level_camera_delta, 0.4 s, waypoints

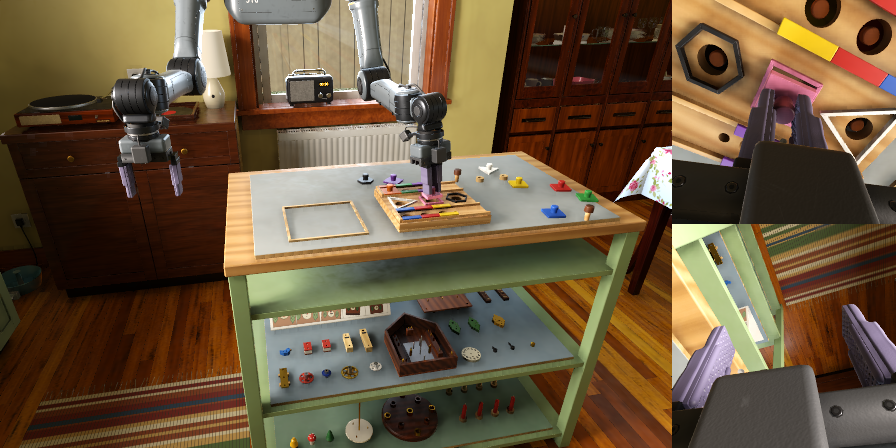R -414 396 955, 0 100 0, -100 0 -6, 94. L 249 466 1118, 11 99 -7, -90 6 -44, 18. Base. Camera 542, 0 45 89, 100 1 0

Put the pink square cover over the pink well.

R500500500 L500506500500501500497 B500500500
